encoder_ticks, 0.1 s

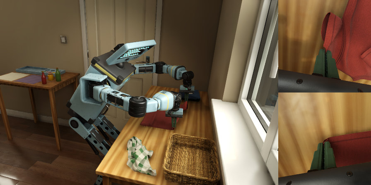R joints 121 28 -92 88 84 -85 -31, 580 -129 808, 7 0 -100, -100 -2 -7, 2. L joints 127 32 -93 73 91 -88 130, 640 227 857, 5 1 -100, -100 1 -5, 2. Torso joints 313. Base. Camera 641 -1340 1508, -23 90 -37, 97 26 3
3424,2366,1002,3052,3008,1083,1701,2,3489,2413,994,2878,3080,1047,3530,2,313,0,0,2048

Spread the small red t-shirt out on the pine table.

3428,2383,1001,3099,2986,1090,1733,0,3502,2455,1003,2967,3074,1041,3577,0,313,0,0,2048
